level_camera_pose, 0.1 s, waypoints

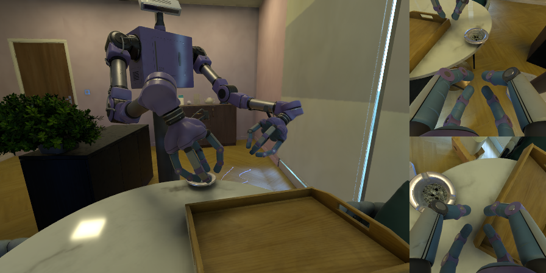R 0 237 530, 44 89 5, 3 5 -100, 45, tips 0 -33 178, 31 0 178, 0 31 178, -31 0 178. L 205 243 772, -73 57 -38, -69 -58 44, 30, tips 0 25 179, 25 0 179, 0 -25 179, -25 0 179. Camera 1081, -1 23 97, 100 3 0
R500559382544589505503505400045t500500500i500500500m500500500r500500500 L551561443427557462431442544030t500500500i500500500m500500500r500500500

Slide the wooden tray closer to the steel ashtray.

R507560381541591493489497401050t500499500i504500501m500504501r496500501 L551561443428557461431442543030i500500501m500500501r500500501
